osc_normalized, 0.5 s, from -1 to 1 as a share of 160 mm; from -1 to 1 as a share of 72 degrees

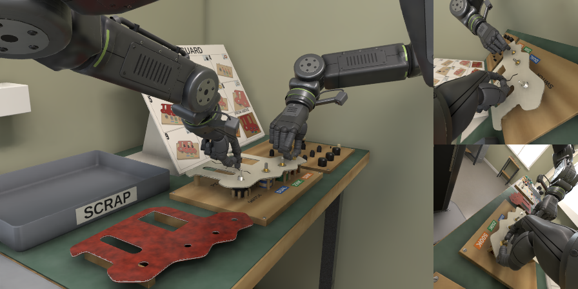R 464 -123 29, -3 7 -100, -34 94 8, 5, tips 15 26 91, 15 51 92, 5 36 62, -8 33 56, -18 33 50. L 474 59 35, 14 0 -99, -38 92 -5, 0, tips 27 -66 80, 24 -92 102, 5 -33 54, -8 -32 50, -19 -32 46. Base. Camera -68 461 273, 78 -57 -26, -59 -81 1

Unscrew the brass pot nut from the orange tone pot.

[-0.005, -0.001, 0.002, 0.000, 0.000, 0.070, 1.00, 0.007, 0.023, -0.016, 0.010, -0.031, -0.016, -0.001, -0.001, -0.026, 0.000, 0.002, -0.022, -0.004, 0.000, -0.010, 0.000, 0.000, 0.000, 0.000, 0.000, 0.000, 0.99, 0.000, 0.000, 0.000, 0.000, 0.000, 0.000, 0.000, 0.000, 0.000, 0.000, 0.000, 0.000, 0.000, 0.000, 0.000, 0.000, 0.000, 0.000]
